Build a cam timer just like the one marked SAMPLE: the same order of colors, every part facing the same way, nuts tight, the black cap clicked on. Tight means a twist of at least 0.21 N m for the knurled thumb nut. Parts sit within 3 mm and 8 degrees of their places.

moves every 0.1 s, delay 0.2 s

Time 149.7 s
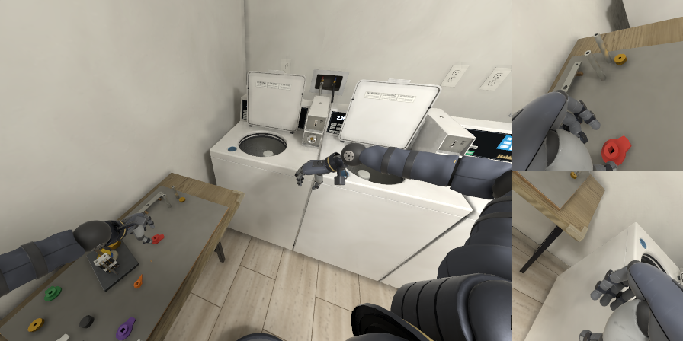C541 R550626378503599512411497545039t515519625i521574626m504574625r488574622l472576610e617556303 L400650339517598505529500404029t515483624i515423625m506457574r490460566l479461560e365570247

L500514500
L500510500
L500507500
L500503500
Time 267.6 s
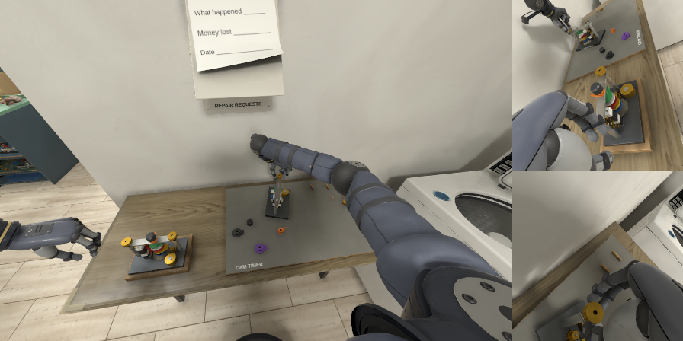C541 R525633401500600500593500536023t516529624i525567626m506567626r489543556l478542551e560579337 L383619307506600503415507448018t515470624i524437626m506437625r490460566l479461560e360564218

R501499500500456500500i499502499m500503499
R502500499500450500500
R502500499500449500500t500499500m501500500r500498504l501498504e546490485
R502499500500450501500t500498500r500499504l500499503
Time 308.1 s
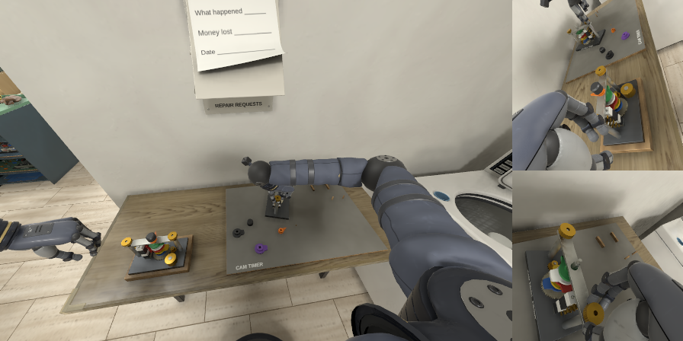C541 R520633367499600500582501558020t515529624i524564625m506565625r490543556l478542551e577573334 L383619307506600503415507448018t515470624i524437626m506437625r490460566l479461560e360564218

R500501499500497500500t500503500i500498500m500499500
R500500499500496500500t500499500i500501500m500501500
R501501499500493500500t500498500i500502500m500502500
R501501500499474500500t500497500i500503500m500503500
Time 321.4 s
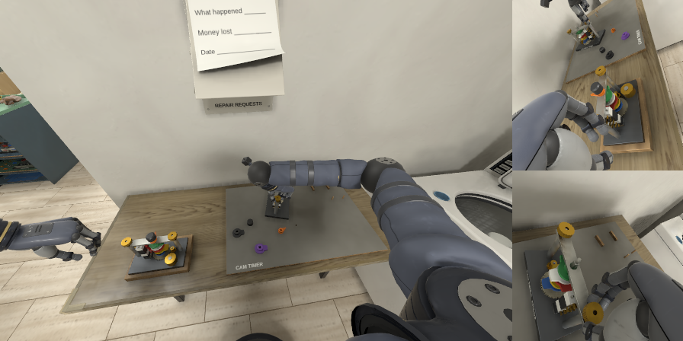C541 R519633367499600500582501557020t515530624i524565626m506565625r490543556l478542551e576574333 L383619307506600503415507448018t515470624i524437626m506437625r490460566l479461560e360564218

R500500500500498499500t499501500i500499500m500499500e501495501
R500500500500497500500t499499500i500501500m500501500e500490502
R500500500500497500500t499498500i500502500m500503500e502492501
R500500500500488500500t500497500i500504500m500504500e506492499
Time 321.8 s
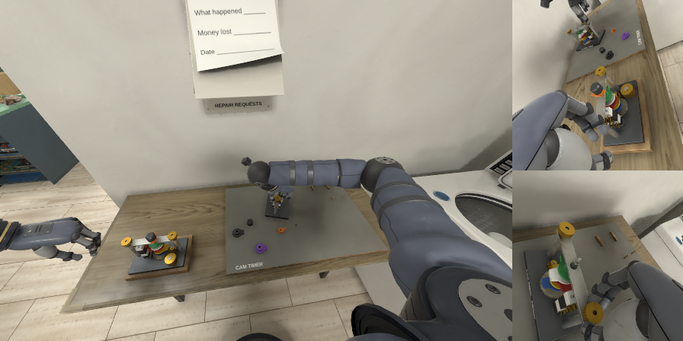C541 R519633367499600500581500558021t516529624i524566626m506565625r490543556l478542551e576574334 L383619307506600503415507448018t515470624i524437626m506437625r490460566l479461560e360564218

R500500500500468500500t500495500i500505500m500505500r500499501l500499501
R501500499500451500500r500499502l500500503
R502499499500445500500r500498506l500499504
R502499499500445501500r500499504l501498506
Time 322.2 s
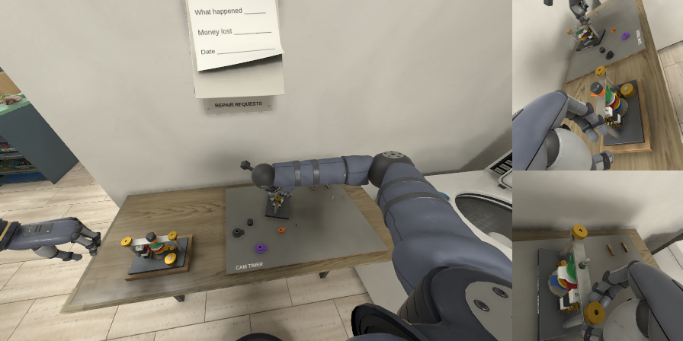C541 R519633367499600500564500577029t515525624i524570626m506569625r490543556l478542551e581569332 L383619307506600503415507448018t515470624i524437626m506437625r490460566l479461560e360564218

R502500499500445501500t500499500i499500499
R501499500500447501500r500498503l500500502
R500499501500454501500r500498503l500500502e522490482
R501499501500461501500r500499503
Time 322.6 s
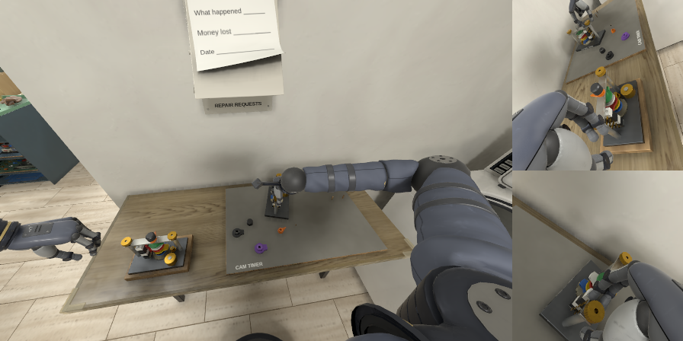C541 R519633366500600499486501599034t515523624i524572626m506571625r490541561l478540558e599566322 L383618307506600503415507448018t515470624i524437626m506437625r490460566l479461560e360564218

R501499501500464501500
R501499502500467501500r500501501
R501500502500469501500r500501501
R501500502501470501500
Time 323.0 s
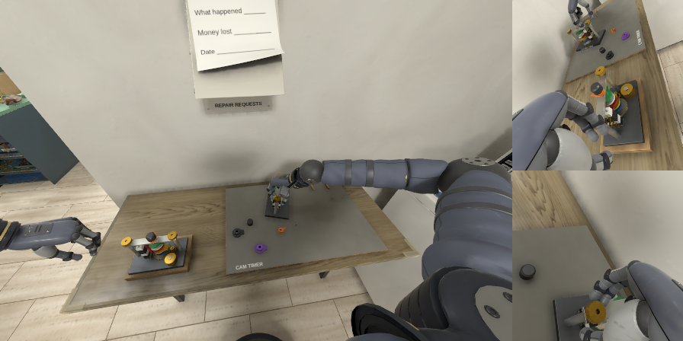C541 R520633366501600499429502571034t515522624i523572625m506571625r490539565l478540559e606562316 L383618307506600503415507448018t515470624i524437626m506437625r490460566l479461560e360564218

R500500501501468501500
R500499501500466500500e490512508
R499499500500465500500e487521509
R500501500500461500500
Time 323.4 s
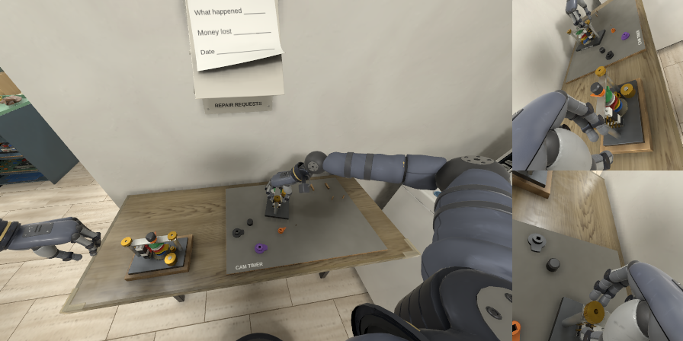C541 R520633367501600500405501530034t515522624i523572625m506571625r490540566l478540559e605562318 L383618307506600503415507448018t515470624i524437626m506437625r490460566l479461560e360564218

R500501500500453500500
R499500501500446500500
R499500501500444500500e454505527
R499500501500445499500
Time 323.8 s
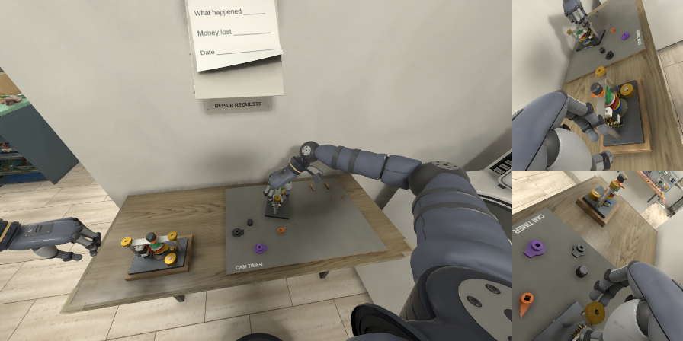C541 R520633367501600500405501469034t515522624i523572625m506571625r490540566l478540559e596570324 L383619307506600503415507448018t515470624i524437626m506437625r490460566l479461560e360564218

R499499501500445499500e451493522
R500499500500457499500
R500498501501480499500
R501500500501495499500
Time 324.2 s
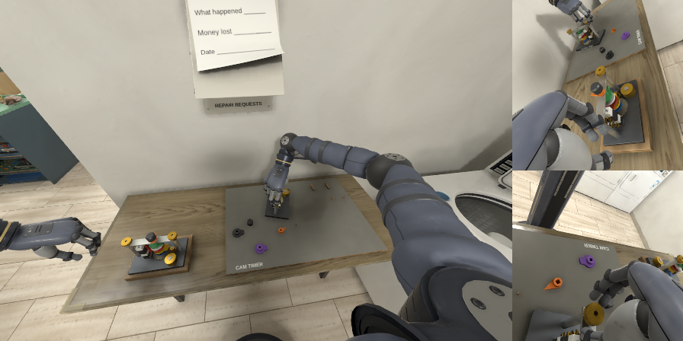C541 R520633367499600500460500408034t515522624i523572625m506571625r490540566l478540559e576570334 L383618307506600503415507448018t515470624i524437626m506437625r490460566l479461560e360564218

hold
R501500500500500499500
hold
hold
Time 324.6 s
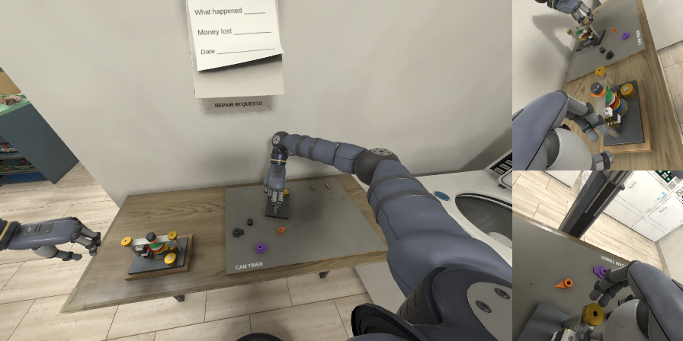C541 R520633367500600500477500403034t515522624i523572625m506571625r490540566l478540559e572569336 L383618307506600503415507448018t515470624i524437626m506437625r490460566l479461560e360564218

hold
Rt500504500i500497500m500497500
Rt500505500i500490500m500496500
Rt500505500m500496500
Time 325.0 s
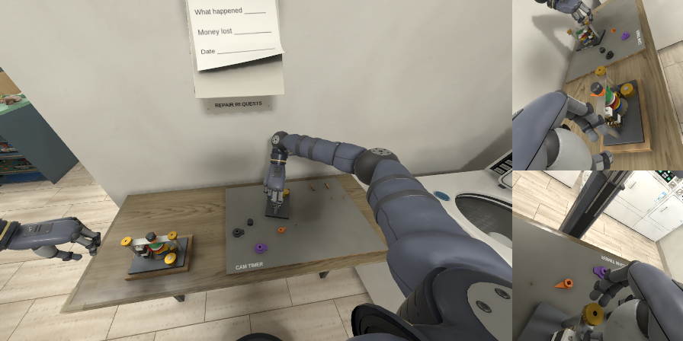C541 R520633367501600500477500403034t515522624i523572625m506571625r490540566l478540559e572569336 L383618307506600503415507448018t515470624i524437626m506437625r490460566l479461560e360564218

Rt500504500i500496500m500496500
Rt500504500i500502500m500496500
Rt500500499i500499500m500498500
Rt500505498i500496499
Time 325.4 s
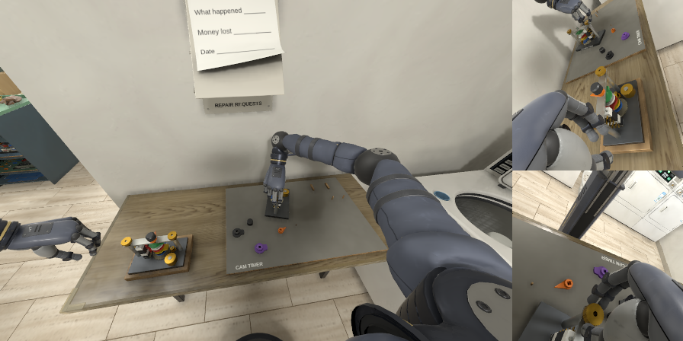C541 R520633367501600500477500403023t515527625i524565625m506566625r490540566l478540559e572569336 L383618307506600503415507448018t515470624i524437626m506437625r490460566l479461560e360564218

Rt500510497i499494498m500497498r500500497l501500497
R500500500500503500500i499495499m500496498
R500500501500521500500r500500497
R500500500500541500500t501509498r500500497l501500498
R500500499501549501500i499494498l501500498e543500482
R501500500501550501500r500500497l500500498
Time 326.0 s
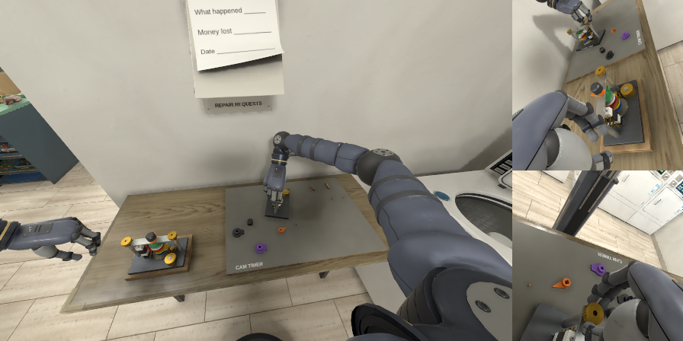C541 R520633367501600500464501407021t515529624i524565625m506565625r490540563l479540557e575570335 L383618307506600503415507448018t515470624i524437626m506437625r490460566l479461560e360564218

R501501500500550501500e542494477
R500500500500550500500t502510498i499494499m500496499r500501497l500500498
R500500500500547500500t502512497i499493498m500495498l500501498
R501500500500544501500l500501498
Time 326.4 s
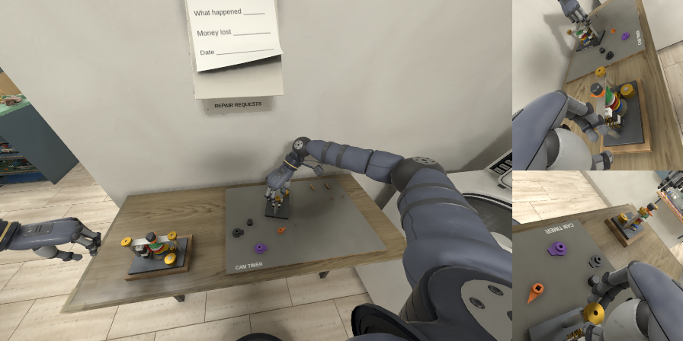C541 R519633367501600500410501457021t515529624i524564625m506565625r490540559l479540554e593569326 L383618307506600503415507448018t515470624i524437626m506437625r490460566l479461560e360564218

R501500500500539501500r499501499
R500501499500535500500l500501499e511490491
R500501499500532500500r500501499l500501499
R500500499500532500500t503511497r500501499
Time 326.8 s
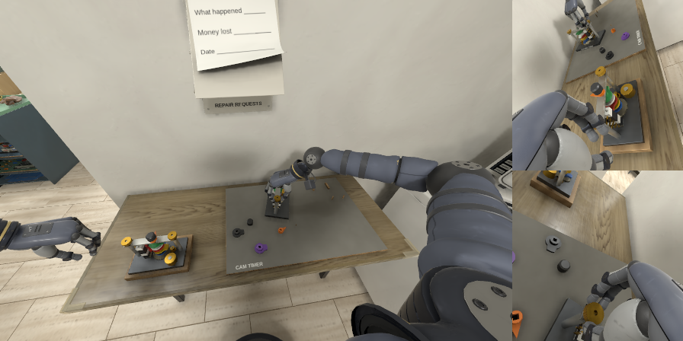C541 R520633367501600499403501523020t515530624i524564625m506565624r490541557l478541552e604565318 L383618307506600503415507448018t515470624i524437626m506437625r490460566l479461560e360564218

R500500499500532500500t503512497m500494498r500501499
R500501499500532500500i498493498r500501499
R500501499500535500500t504512497
R500500499500541499500
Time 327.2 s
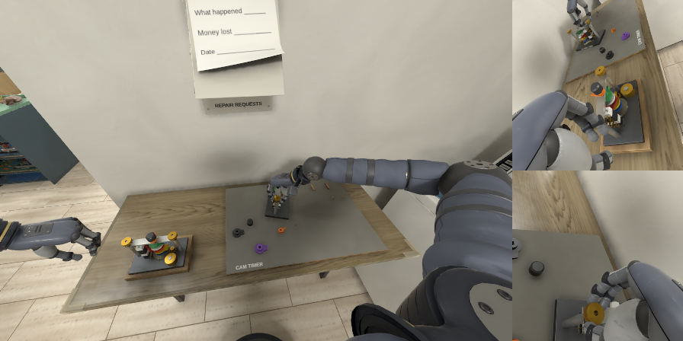C541 R520633367500600500425501566020t514530624i524564625m506566624r490542556l478542551e607564315 L383619307506600503415507448018t515470624i524437626m506437625r490460566l479461560e360564218

R500500500500545499500
R499501500500548499500
R499501500500551499500
R499501500499551499500e458513525
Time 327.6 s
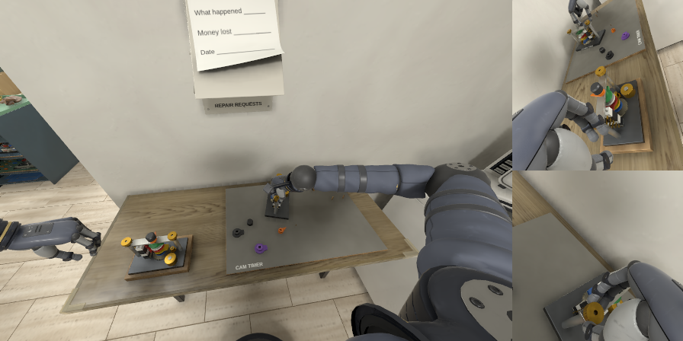C541 R519633367500600500476500597020t515530624i524565625m506566625r490543556l478542551e602568319 L383618307506600503415507448018t515470624i524437626m506437625r490460566l479461560e360564218

R499500500499551499500
R499500500499551499500e457512519
R499501499499546499500e461504516
R499500499499528498500
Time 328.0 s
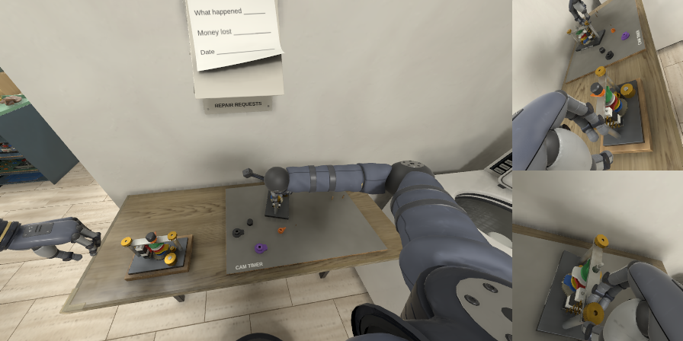C541 R519633367499600500550501587020t516530624i524565625m506565624r490543556l478542551e586574329 L383618307506600503415507448018t515470624i524437626m506437625r490460566l479461560e360564218

hold
R500500499
hold
Rt502509497m500496498
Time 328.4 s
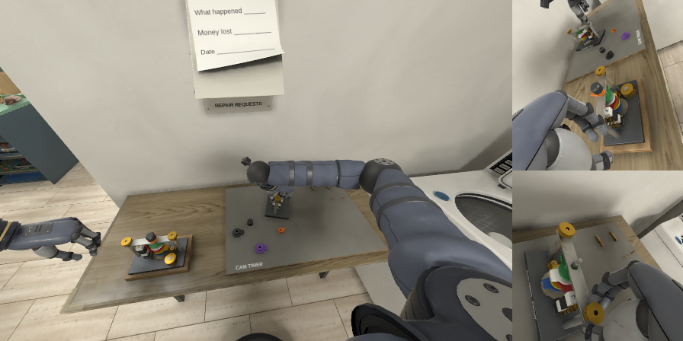C541 R519633367499600500582500557020t515530624i524565625m506565625r490543556l478542551e576575333 L383618307506600503415507448018t515470624i524437626m506437625r490460566l479461560e360564218

R500500499500500500500t501507498i499494499m500497499
R499500499
hold
Rt502508498i499493498m500496499
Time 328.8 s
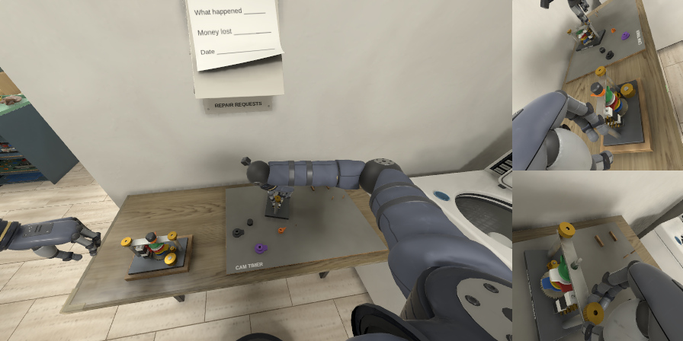C541 R519633367500600500582500557021t516530624i524565625m506566624r490543556l478542551e576575333 L383618307506600503415507448018t515470624i524437626m506437625r490460566l479461560e360564218

Rt502509498i499492498m500495499
Rt502511497m500494498
hold
R499500499500499500500t501505499i499496499m500497499e500496501
R499500499500498500500t500499500i499500500m500501500e502493501
R499500499499497500500t500498500i500502500m500502500e502492501
R499500499499496500500t500497500i500503500m500503500e502492501
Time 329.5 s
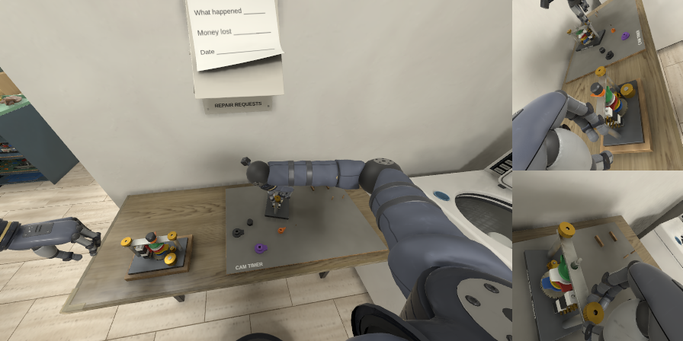C541 R519633367500600500582500558021t516530624i524565626m506566625r490543556l478542551e575575334 L383618307506600503415507448018t515470624i524437626m506437625r490460566l479461560e360564218

R500500500500482500500t500496500i500503500m500503500e513491497
R501500500500461500500t500496500i500503500m500503500
R502500499500449501500m500502500
R502500499500446501500i500502500m500501500r500500501l500500501
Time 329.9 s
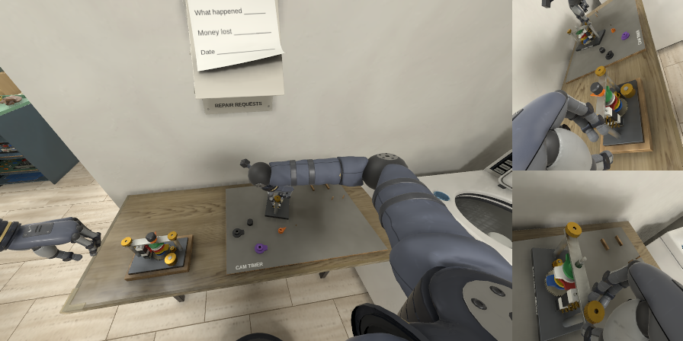C541 R519633367500600500573500569028t516527624i524569626m506570625r490543556l478542551e578571334 L383619307506600503415507448018t515470624i524437626m506437625r490460566l479461560e360564218

R502500500500445500500
R501500500500444500500i500501499m500499500
R500500500500449501500e531487477
R501499501500457502500t500499500r500499502l500500501
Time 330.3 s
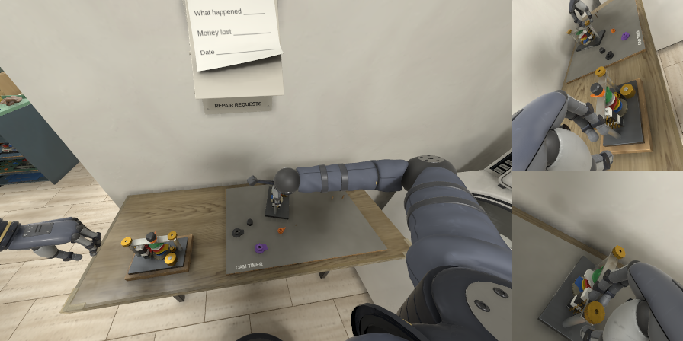C541 R519633367501600499501501600032t515524624i524572626m506571625r490543556l478542552e596567325 L383618307506600503415507448018t515470624i524437626m506437625r490460566l479461560e360564218

R501499501500462501500r500498504
R501500501500465501500i500499500m500501500r500499504l501498504
R501500502500468501500r500500504l501499503
R501499502500470501500t500499500r500500504l500500503
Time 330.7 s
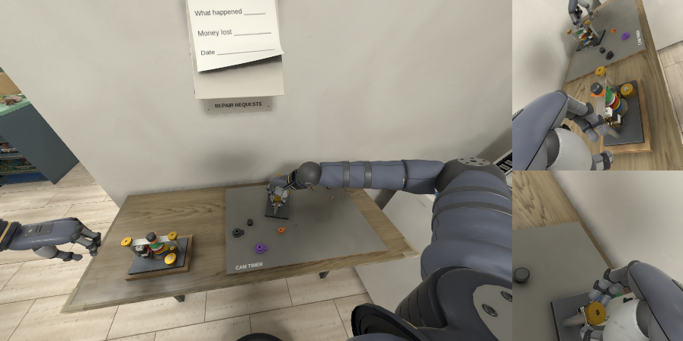C541 R519634366501600499436502577033t515524624i524572625m506570625r490541559l478542553e605563317 L383619307506600503415507448018t515470624i524437626m506437625r490460566l479461560e360564218

R501499501500470501500r500500503l501498503
R500499502501468500500l501498503
R500500501500466500500r500500502e490518507
R499500500500464501500l500500501
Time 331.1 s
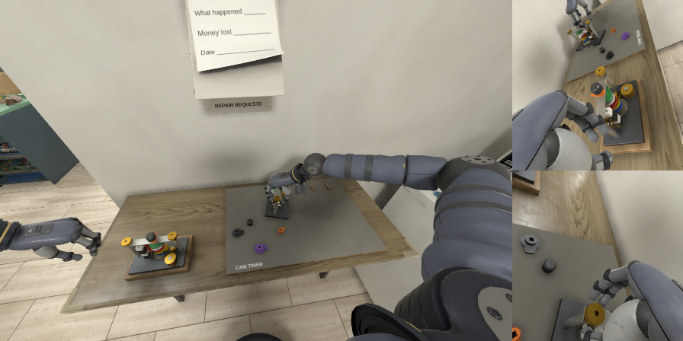C541 R520633367501600499408501539033t515523624i524571625m506571625r490541564l478540557e605562317 L383619307506600503415507448018t515470624i524437626m506437625r490460566l479461560e360564218

R500501500500458500500r500499501
R500500501500450500500
R499500500500446500500
R499500501500445500500
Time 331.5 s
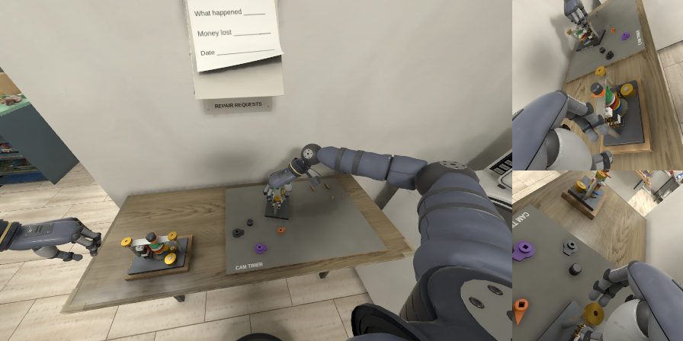C541 R519633367501600500401501483034t515523624i524571625m506571625r490541566l479539559e599568322 L383619307506600503415507448018t515470624i524437626m506437625r490460566l479461560e360564218

R499500501500444499500e450502524
R499500500500446499500e452494521
R500499500500464499500
R501499501501486498500
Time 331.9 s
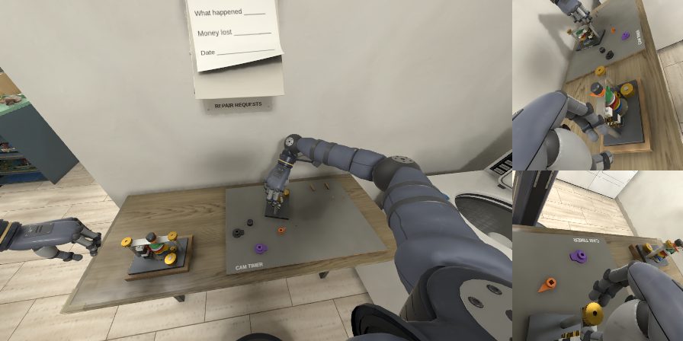C541 R519634367499600500447500415034t515523624i524571625m506571625r490540566l479539559e580572333 L383619307506600503415507448018t515470624i524437626m506437625r490460566l479461560e360564218

R502500500501497498500
hold
hold
R499500501500500500500
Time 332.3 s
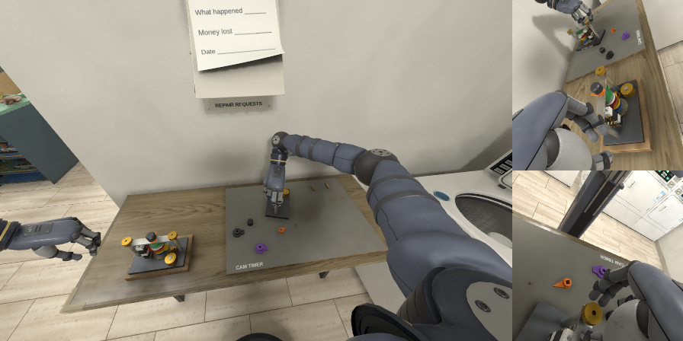C541 R519633367500600500477500403034t515523624i524571625m506571625r490540566l479539559e572570336 L383618307506600503415507448018t515470624i524437626m506437625r490460566l479461560e360564218

Rt500505500i499495500m500495500
Rt500509500i499491500
Rt500503500i500496500m500495500
Ri500501500m500495500
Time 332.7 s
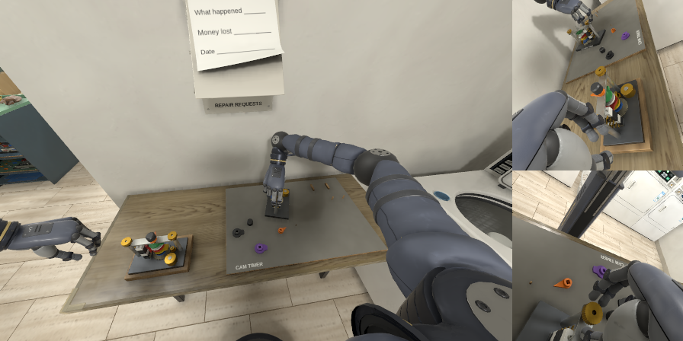C541 R519633367500600500477500403031t515524624i524570625m506570625r490540566l479539559e572570336 L383618307506600503415507448018t515470624i524437626m506437625r490460566l479461560e360564218

Rt500501500i500499500m500499500
Rt501507499i499496499m500498499r500500499l500501499
Ri499495499r500500497l501500497
Rt500505499i500497499l501500497
R501500500500508500500t500506499i500495499m500497499r500500497l501500497
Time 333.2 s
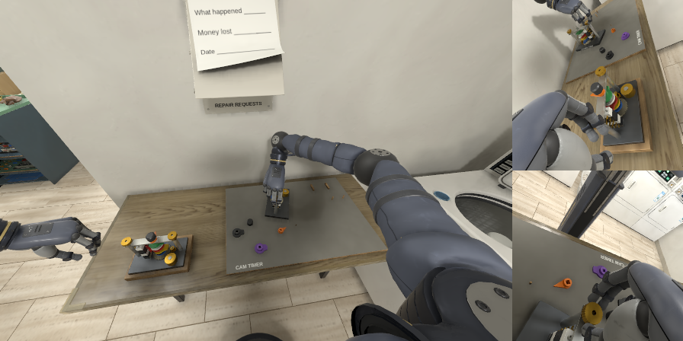C541 R519633367500600500477500403023t515528624i524566625m506565625r490540566l479539559e572570336 L383618307506600503415507448018t515470624i524437626m506437625r490460566l479461560e360564218

R501500500500528500500t501508498r500500497
R502501499500544500500i499494499m500496499r500500497l500500498e538499486
R502500499500549501500t502510498r500500497l500500498
R501500499500550501500t503511497i499494498m500496498r500500497l500501498
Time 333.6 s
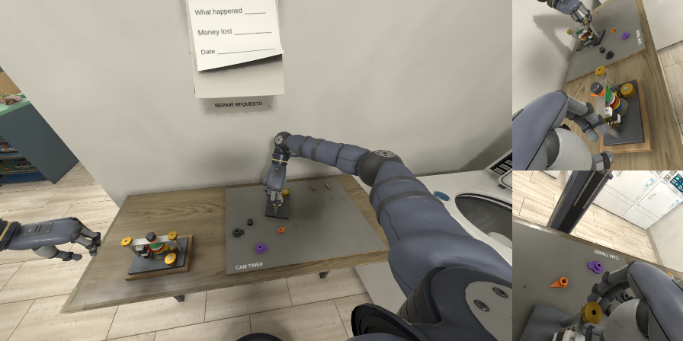C541 R519633367501600500458500409021t514529624i524565625m506564625r491540562l479539555e576570334 L383619307506600503415507448018t515470624i524437626m506437625r490460566l479461560e360564218

R501500499500551500500t504513497i499493498m500495498l500501498
R501500498500550500500r499501498e537492476
R501500498500546500500l500501499
R500500498501542501500r500501499
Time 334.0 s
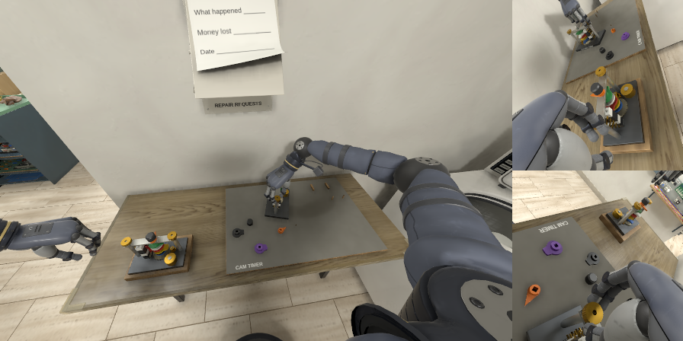C541 R519633367501600500407501463020t514529624i524565625m506564624r491540558l479540553e594569325 L383618307506600503415507448018t515470624i524437626m506437625r490460566l479461560e360564218

R500501498501538500500
R500500498500535500500r500502499l500501499
R499501497500533500500
R499501497500532500500
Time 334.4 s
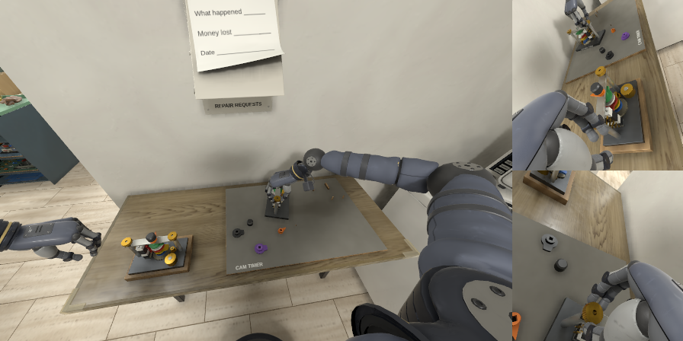C541 R520634367501600500404501527020t514529624i524565625m506564625r490541557l478541552e605566317 L383619307506600503415507448018t515470624i524437626m506437625r490460566l479461560e360564218

R499500498500533500500
R499501498500534500500
R499501498500538500500t505512496i498493498
R498500498500543499500
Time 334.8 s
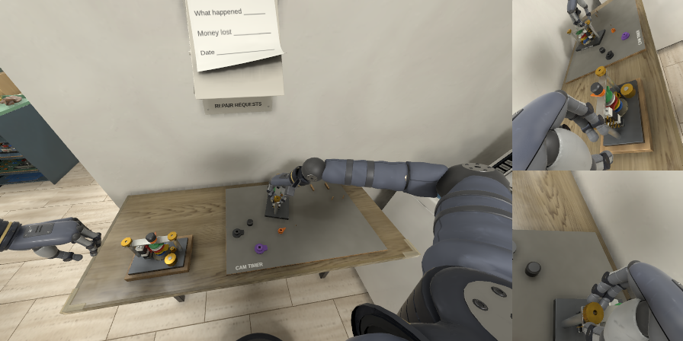C541 R520634367501600499429501571020t514530624i524565625m506565625r490542556l478542551e607565315 L383619307506600503415507448018t515470624i524437626m506437625r490460566l479461560e360564218

R498500498501547499500e475511520
R498501499501549499500
R498500499500550499500
R498500499500551499500e456513524
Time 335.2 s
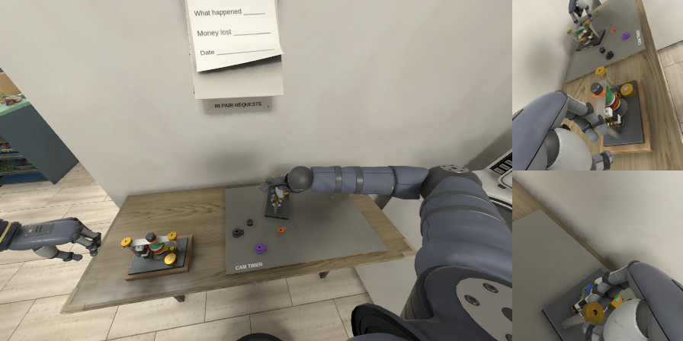C541 R519633367500600499486501599020t515530623i524565625m506565625r490542556l478542551e600570320 L383619307506600503415507448018t515470624i524437626m506437625r490460566l479461560e360564218

R498500500500551499500
R498500500499550499500e457508518
R498500500499537499500e469500513
R498500500500516498500
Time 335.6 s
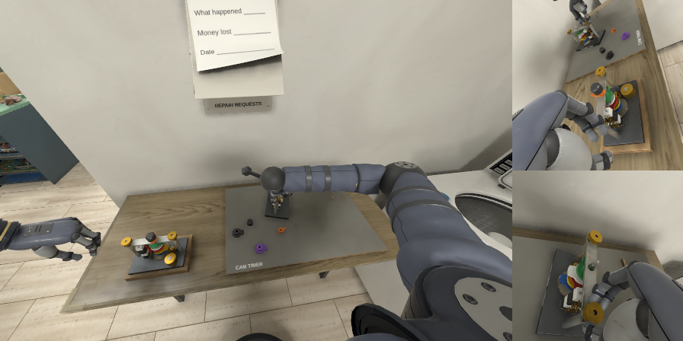C541 R519633367499600500559501581020t515530623i524565625m506565625r490542556l478542551e583576330 L383618307506600503415507448018t515470624i524437626m506437625r490460566l479461560e360564218

R499500500500504499500
hold
R499500500t503511497
R499500500500499500500t501505499i499496499m500498499
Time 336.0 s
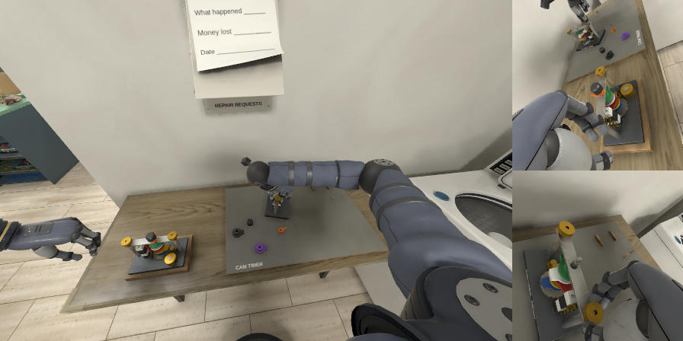C541 R519633367500600500582500557020t515530623i524565625m506565625r490542556l478542551e575576334 L383618307506600503415507448018t515470624i524437626m506437625r490460566l479461560e360564218

R499500500500497500500t499500500i500501500m500501500e501494501
R499500500500496500500t500498500i500502500m500502500e500491502
R499500500500496500500t500497500i500503500m500503500e502492501
R500500500500483500500t500496500i500503500m500503500e512492497
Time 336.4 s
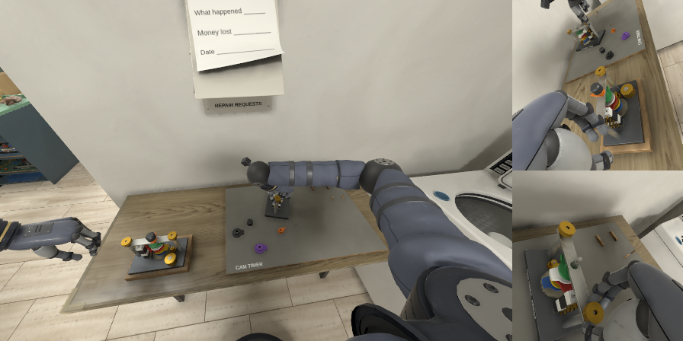C541 R519633367500600500581500558022t515529624i524566625m506566625r490542556l478542551e576575334 L383618307506600503415507448018t515470624i524437626m506437625r490460566l479461560e360564218

R500500500500461500500t500497500
R501500499500448500500m500501500
R502500499500445500500m500501500r500500501l500500501
R502500499500445500500
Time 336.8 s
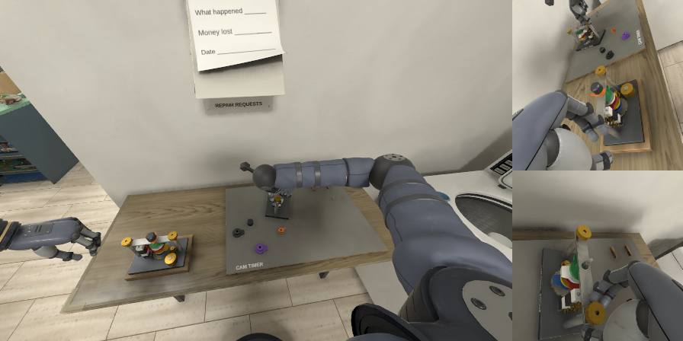C541 R519633367500600500559500580029t515525624i524570625m506569625r490542556l478542551e582571332 L383619307506600503415507448018t515470624i524437626m506437625r490460566l479461560e360564218

R501500500500445500500
R501500500500449501500e530488477
R501500500500457501500r500499502l500499501
R501500500500462501500t500499500
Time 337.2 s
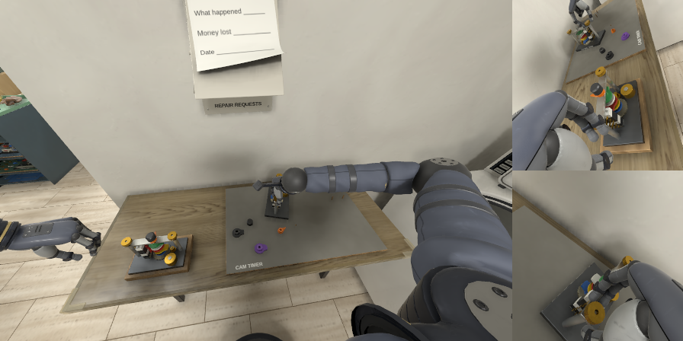C541 R519634366501600499479501598031t515525624i524570625m506570625r490542557l478542552e600567321 L383618307506600503415507448018t515470624i524437626m506437625r490460566l479461560e360564218

R501500501499465501500i500501500m500501500r500500503l501498504
R501499502499468501500t500498500r500500503
R501500502500470501500t500499501r500500503l501499504
R501500501501469501500t500499501l501499502
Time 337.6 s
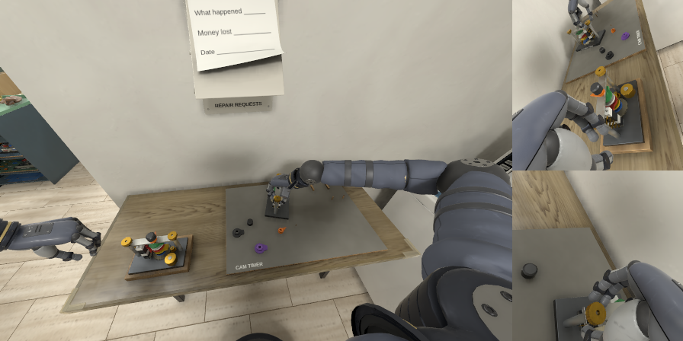C541 R519634366501600499427501568031t515524624i524571625m506570625r490541559l478540553e606563317 L383618307506600503415507448018t515470624i524437626m506437625r490460566l479461560e360564218

R500500501500467500500r500500502l500500502
R500500501500466500500r500500502l500500502
R499499500500465501500e487514510
R500500500500458500500r500500502
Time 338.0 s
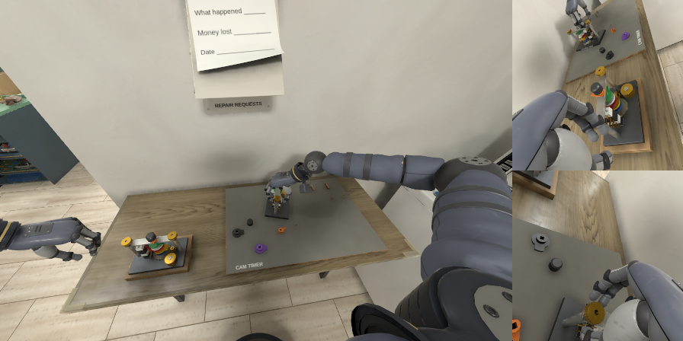C541 R520634367501600500404501527033t515523624i524571625m506571625r490541563l479539557e604563318 L383618307506600503415507448018t515470624i524437626m506437625r490460566l479461560e360564218

R500501501500450500500r500499501l500500501
R499500501500446500500r500499501
R499500500500444499500r500499501
R499500501500444499500e450498524
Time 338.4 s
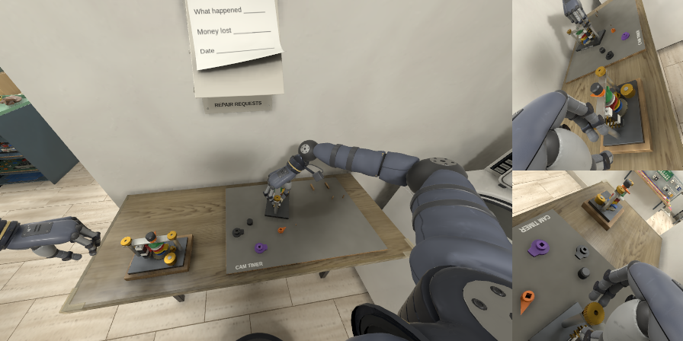C541 R520633367500600500407500463033t515523625i524571625m506571625r490541565l479539559e595568325 L383618307506600503415507448018t515470624i524437626m506437625r490460566l479461560e360563218

R499500501500446499500
R500499500500464499500e468495512
R500500500500486499500
hold
